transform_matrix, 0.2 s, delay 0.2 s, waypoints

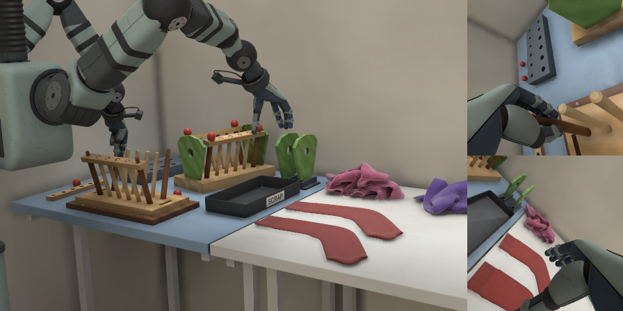R 503 -358 252, -1 0 -100, 100 0 -1, 81, tips 13 -10 103, 18 89 104, 3 90 105, -11 90 102. L 424 169 133, -24 0 -97, -74 -64 18, 9, tips 13 -25 105, 20 -46 106, 5 -49 106, -8 -36 47. Base. Camera -658 -1449 531, 67 71 -21, 72 -70 -4
right matrix: -0.001 1.000 -0.008 0.503 1.000 0.001 -0.001 -0.358 -0.001 -0.008 -1.000 0.252; gripper: 0.081; thumb: 0.013 -0.010 0.103; index: 0.018 0.089 0.104; middle: 0.003 0.090 0.105; ring: -0.011 0.090 0.102
left matrix: 0.623 -0.745 -0.238 0.424 -0.766 -0.643 0.004 0.169 -0.156 0.180 -0.971 0.133; gripper: 0.009; thumb: 0.013 -0.025 0.105; index: 0.020 -0.046 0.106; middle: 0.005 -0.049 0.106; ring: -0.008 -0.036 0.047
base: 0.000 0.000 0.000

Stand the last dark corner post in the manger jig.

right matrix: 0.000 1.000 -0.001 0.502 1.000 0.000 -0.001 -0.358 -0.001 -0.001 -1.000 0.252
left matrix: 0.629 -0.741 -0.236 0.427 -0.764 -0.645 -0.009 0.169 -0.146 0.185 -0.972 0.147; gripper: 0.013; thumb: 0.013 -0.024 0.105; index: 0.021 -0.049 0.106; middle: 0.005 -0.052 0.106; ring: -0.008 -0.036 0.048
base: 0.000 -0.001 0.001
